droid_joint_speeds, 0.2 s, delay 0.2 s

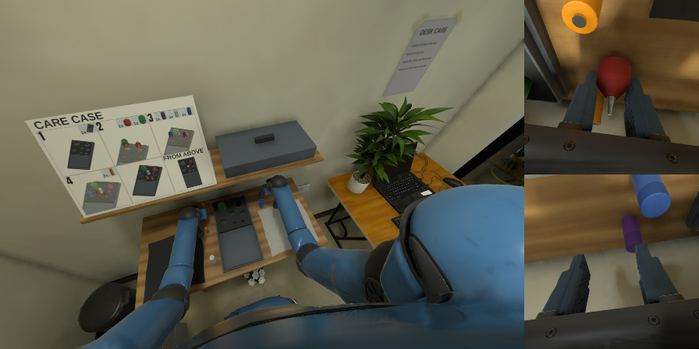R joints 3 14 80 2 -64 -4, 634 -237 96, 49 0 -87, -1 100 0, 51. L joints -9 18 63 -1 -51 3, 639 134 31, 49 -6 -87, 12 99 0, 31. Torso joints 804. Base. Camera 103 -24 905, 61 -20 -76, -32 -95 0

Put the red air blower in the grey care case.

[0.00, 0.00, 0.01, 0.00, 0.00, 0.00, 0.46, -0.08, -0.10, 0.68, -0.01, -0.58, 0.03, 1.00, 0.000, 0.000, 0.000, 0.00]
